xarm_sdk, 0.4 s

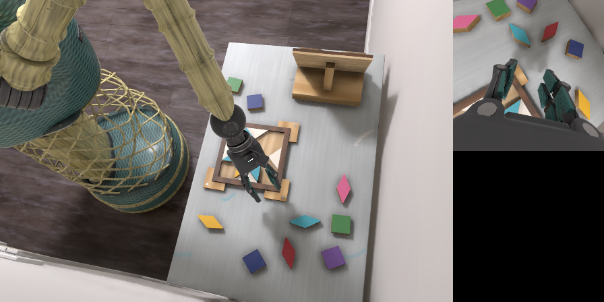R 610 -608 80, 16 -54 -83, -96 -29 0, 53. Camera 600 -919 1077, -6 41 -91, 96 -24 -17
arm.set_servo_cartesian([609.5, -608.3, 79.8, -180.0, -34.2, -73.3])
arm.set_gripper_position(399)

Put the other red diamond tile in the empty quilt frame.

arm.set_servo_cartesian([617.1, -705.0, 80.2, -179.7, -35.3, -75.0])
